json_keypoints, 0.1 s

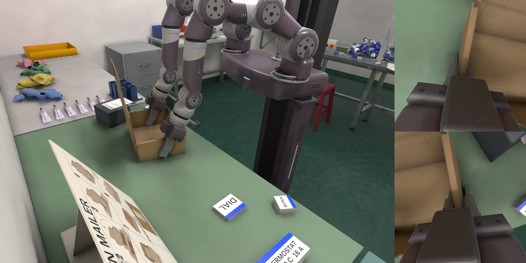R 499 -126 24, 44 -1 -90, -1 -100 0, 24. L 503 125 27, 46 0 -89, 0 -100 0, 14. Base. Camera 678 839 545, -34 -79 -51, -92 38 2
{"right": {"points": [445.3, -125.2, 131.1, 498.7, -104.0, 23.5, 498.3, -147.7, 23.6]}, "left": {"points": [447.7, 124.5, 133.0, 503.1, 107.5, 26.5, 503.1, 141.5, 26.5]}, "base": [0.0, 0.0, 0.000]}

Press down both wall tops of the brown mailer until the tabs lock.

{"right": {"points": [439.7, -126.8, 112.2, 496.3, -108.0, 5.8, 496.3, -151.7, 7.1]}, "left": {"points": [444.5, 125.7, 118.2, 500.5, 110.3, 12.0, 500.4, 142.1, 12.1]}, "base": [0.0, -0.2, 0.000]}
